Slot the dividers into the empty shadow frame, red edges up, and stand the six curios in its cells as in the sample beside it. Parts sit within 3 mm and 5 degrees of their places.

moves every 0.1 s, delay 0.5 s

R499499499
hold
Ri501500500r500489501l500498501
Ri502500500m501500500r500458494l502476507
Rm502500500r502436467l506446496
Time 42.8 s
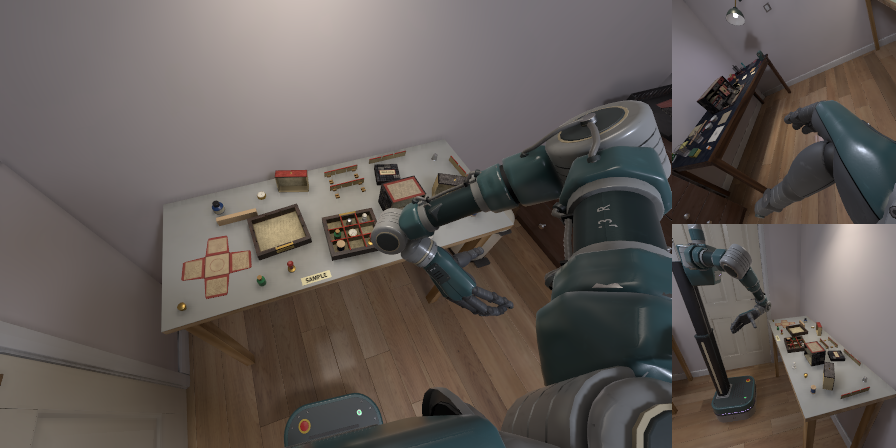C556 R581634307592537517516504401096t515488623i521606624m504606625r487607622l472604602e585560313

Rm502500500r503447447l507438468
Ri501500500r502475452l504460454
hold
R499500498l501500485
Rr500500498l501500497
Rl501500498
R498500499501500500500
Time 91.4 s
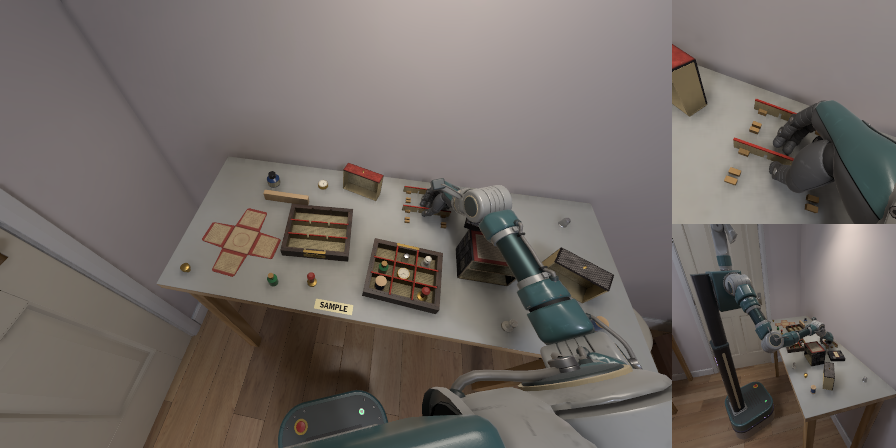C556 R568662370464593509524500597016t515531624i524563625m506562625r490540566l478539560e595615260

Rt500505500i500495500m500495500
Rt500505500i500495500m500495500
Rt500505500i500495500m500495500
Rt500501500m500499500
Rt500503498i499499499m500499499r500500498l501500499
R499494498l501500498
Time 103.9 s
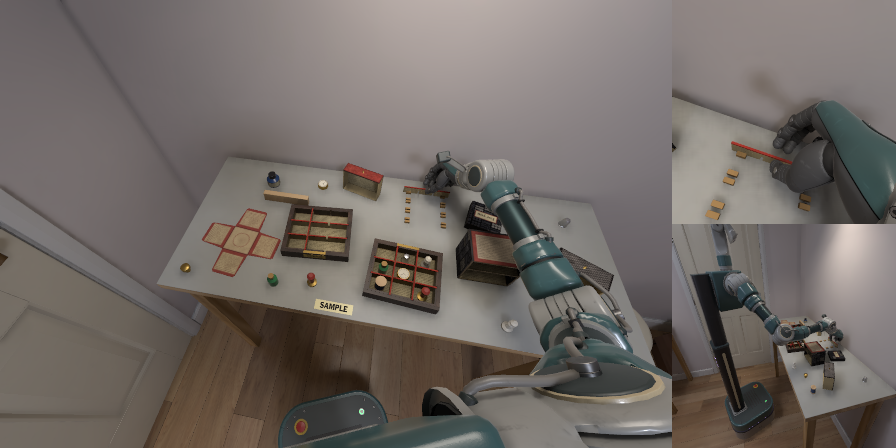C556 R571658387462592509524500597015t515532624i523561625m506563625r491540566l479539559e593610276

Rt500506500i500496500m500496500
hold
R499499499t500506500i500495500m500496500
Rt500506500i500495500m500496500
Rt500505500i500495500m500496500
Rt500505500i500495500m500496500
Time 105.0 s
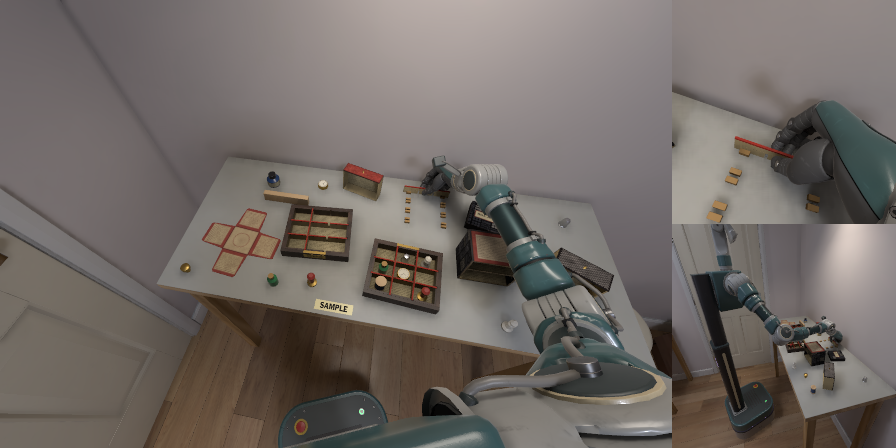C556 R570661387462592510524500597002t515539625i524556625m506557625r491540566l479539560e591611276

R499482498r500500497l500500498
R494472496500498500500i500497499r499500498
R482464491500492500500
R473463485500487499500
R468465483501483499500
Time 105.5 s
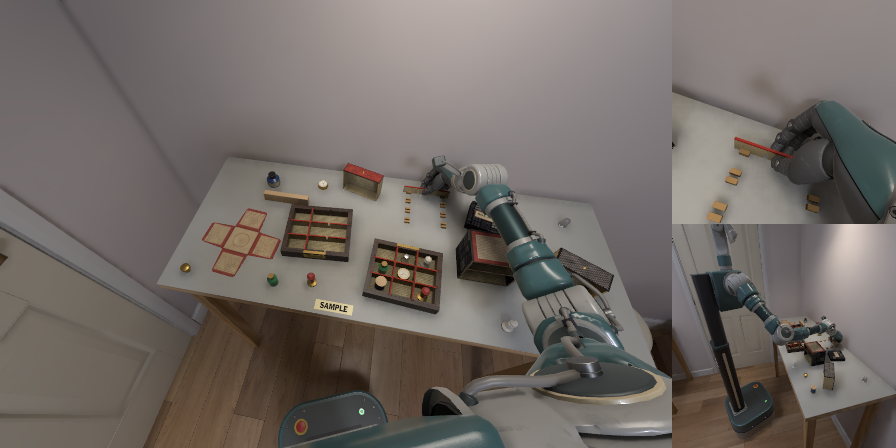C556 R570661387462592510524500597000t515539625i524554626m506555625r491540566l479539559e591611276

R467471483500481500500m500497499r500501499l500500499
R468478484500480500500
R470486485500480500500
R472491485500480500500
R473494486501481500500
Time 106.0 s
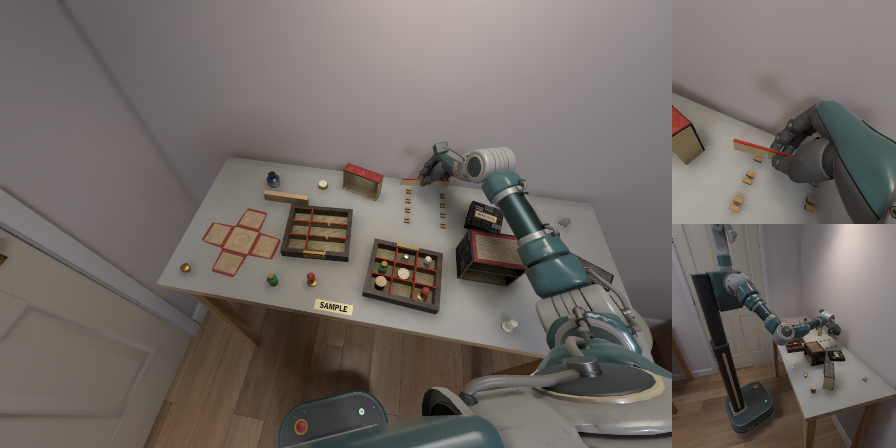C556 R564647384462592506514499599000t515540625i524554626m506556625r490540563l478539557e596608275

R473497486501481499500
R473498486500481499500
R474498487500480500500
R474499487500480500500
R474499487500481499500
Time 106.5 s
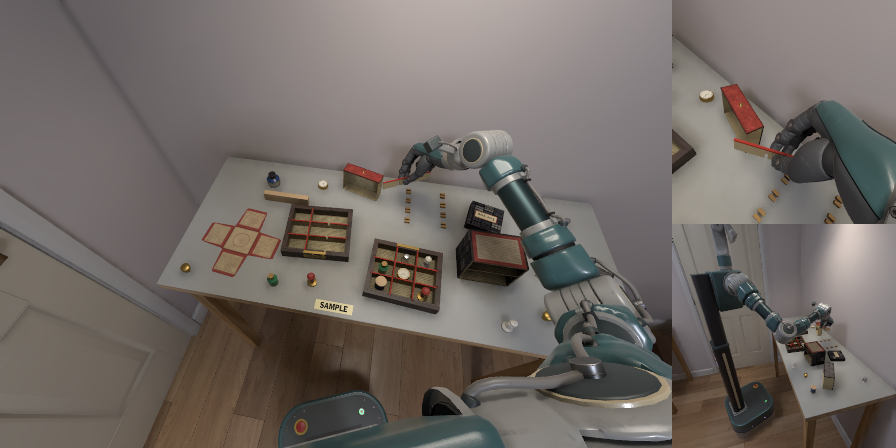C556 R548637376463593493479499598000t515540625i524554626m506555625r490541562l478539556e597604278

R474500487500481499500
R474501487501481500500
R474502486501481500500
R474503486500481499500
R472505485500481499500
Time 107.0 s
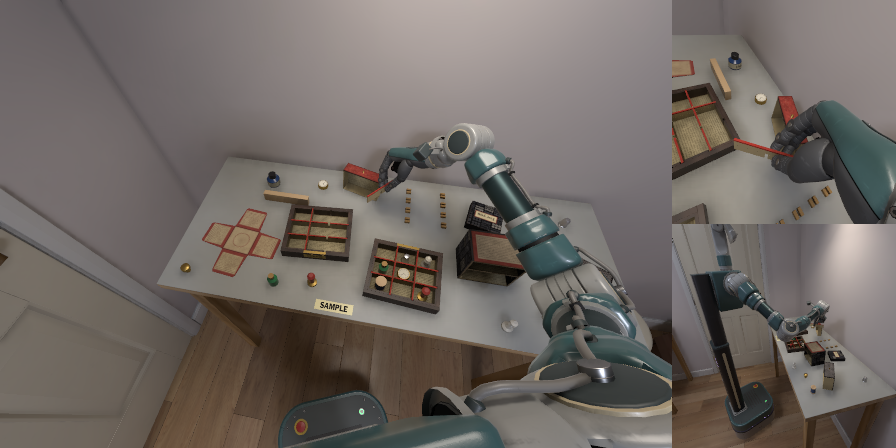C556 R535636369469593482445498584000t515540625i524554626m506555625r490541562l478539556e593605283

R470507485500481499500
R469508484500481499500
R468510484501481500500
R467512483501481500500
R466515482500482499500
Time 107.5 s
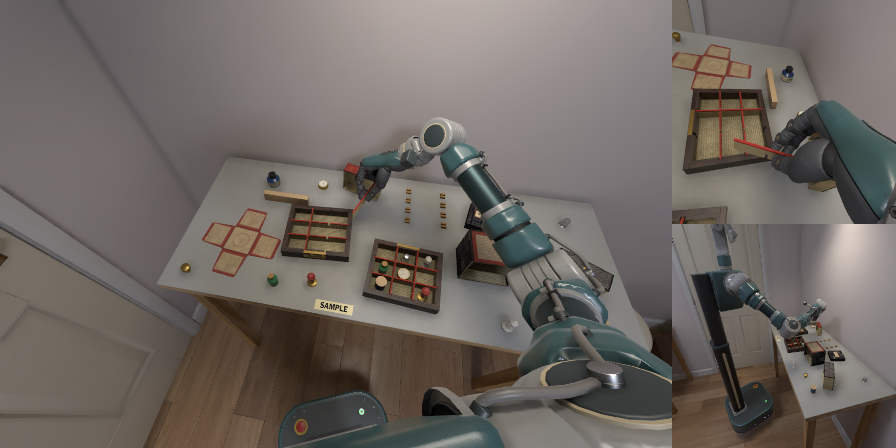C556 R521637362478594473420498560000t515540625i524554626m506555625r490541562l478539556e586605289

R473518485500487499500
R486522492501494500500
R496518497501498500500
R500509499500500500500t501505499
hold
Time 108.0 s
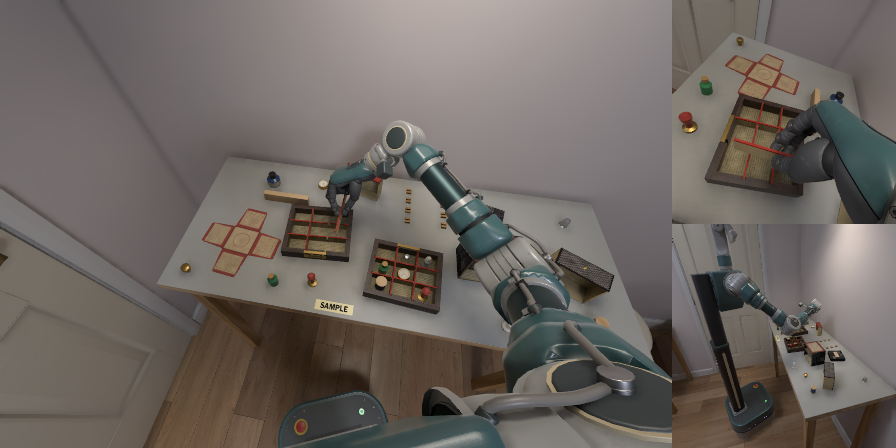C556 R506642354489594468404499528000t515540625i524554626m506555625r490541562l478539556e575607295

hold
hold
R500501499500502503500
R501502499500504506500
R501503499
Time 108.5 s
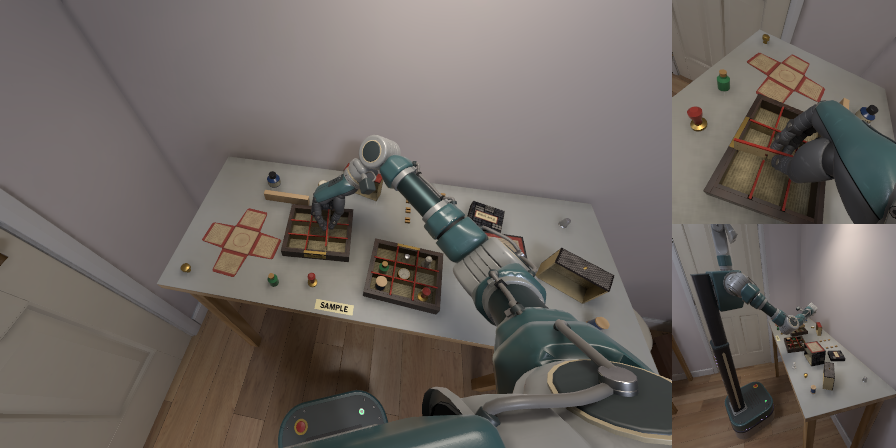C556 R499651350494594467401500516000t515540625i524554626m506555625r490541562l478539556e569609296

hold
R499501499500501500500
R499502499
R499502498500501500500
R498502498
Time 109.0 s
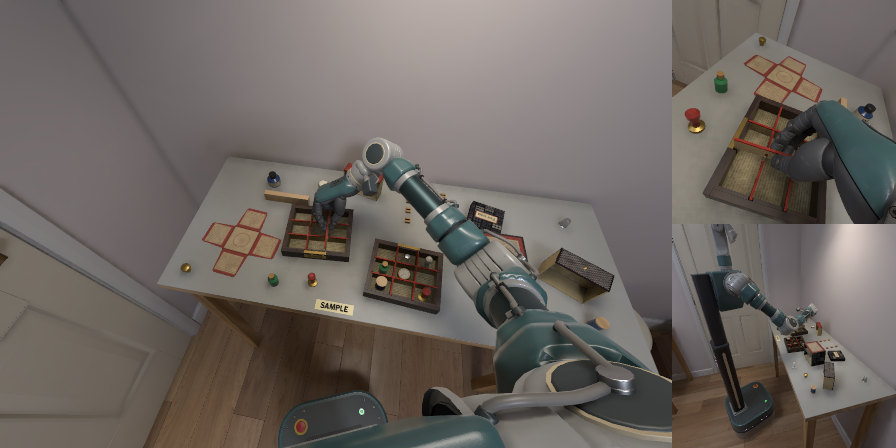C556 R499652350489594467402495519000t515540625i524554626m506555625r490541562l478539556e570611294

R498502497
R499503496
R500503497
R499503498500499500500
R499503498500498500500
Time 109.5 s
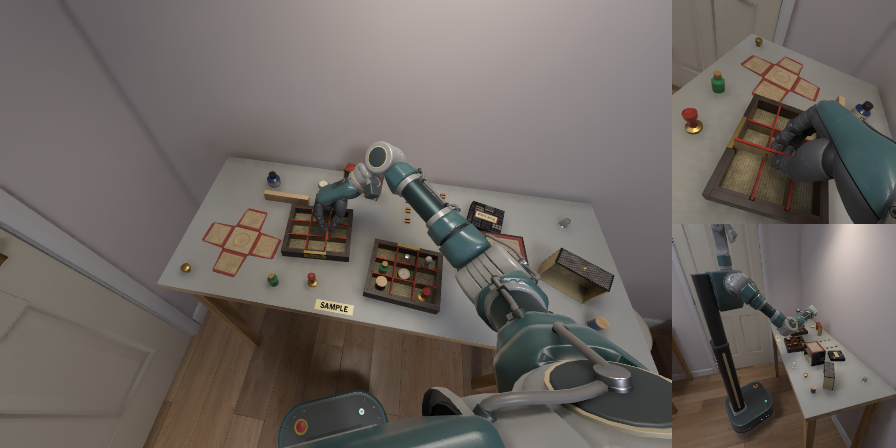C556 R499653350487594467402494521000t515540625i524554626m506555625r490541562l478539556e570611293

R498504499
R499505499499499500500
R499506500498500500500
R499506501497501500500
R500507501497501500500
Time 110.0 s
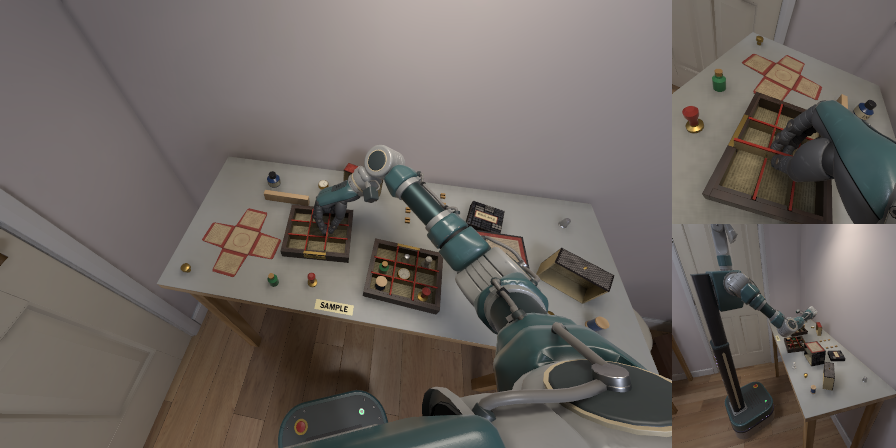C556 R498655349487594467402494520000t515540625i524554626m506555625r490541562l478539556e570612293

R500509500498500500500
R500506500499500500500
R500503500
R500501499500500500500
hold
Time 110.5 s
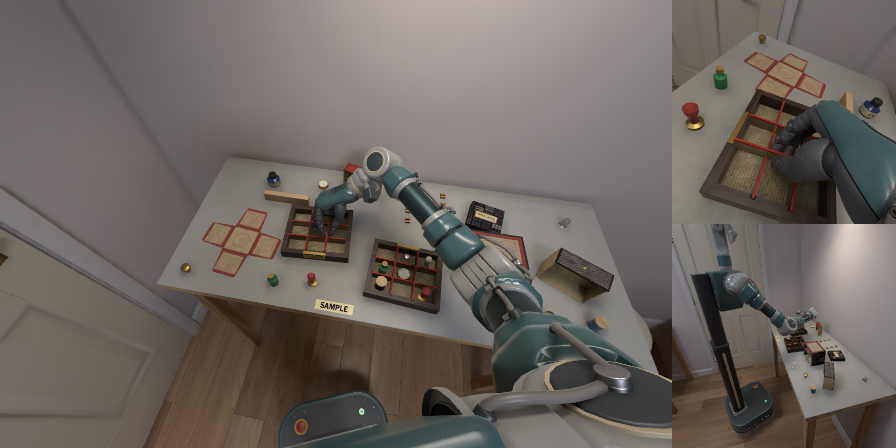C556 R498657350487592464402494519000t515539625i524554625m506555625r490541562l478539556e568612294

hold
Rt500502499i500499499m500499499
Rt499500500i500499500m500499500
R499500499t500499500i500501500m500501500
Rt500498500i500502500m500502500
